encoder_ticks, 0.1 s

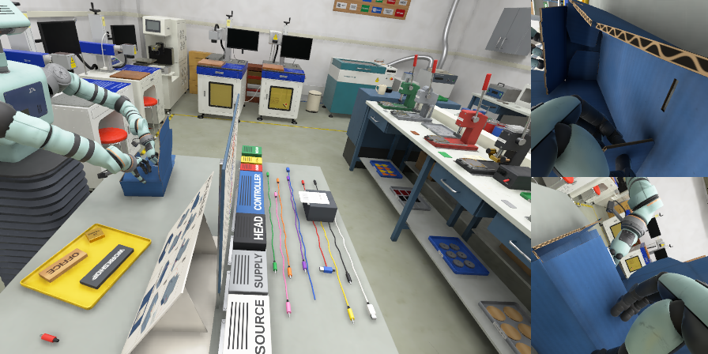R joints 97 56 -116 91 4 27 44, 532 -104 947, 33 27 -91, -9 96 25, 41, tips 12 11 105, 18 62 105, 3 68 105. L joints 44 49 -54 106 51 -50 -8, 522 117 876, 58 13 -81, -22 98 0, 0, tips 12 -28 90, 17 -39 89, 5 -40 53. Torso joints 276. Base. Camera 921 -1039 1538, 7 86 -51, 99 -2 11
3150,2688,734,3083,2097,2357,2547,41,12,11,105,18,62,105,3,68,105,2553,2602,1435,3257,2626,1482,1952,0,12,-28,90,17,-39,89,5,-40,53,276,0,0,2048

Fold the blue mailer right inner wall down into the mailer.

3118,2658,749,3065,2105,2329,2540,45,13,11,105,18,71,105,3,68,105,2549,2598,1432,3247,2623,1493,1945,0,18,-47,79,19,-28,81,5,-38,54,275,0,0,2048
